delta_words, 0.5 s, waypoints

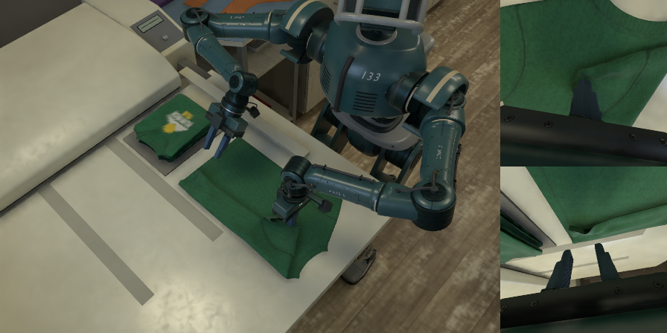R -151 1041 832, -45 79 -42, 70 2 -71, 35. L 59 1111 638, -4 100 -5, -70 -6 -71, 0. Base. Camera 2040, -4 80 59, 100 5 0

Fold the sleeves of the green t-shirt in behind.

R right 0 L right 60 up 6 away 36 tipnear 5 tipleft 5
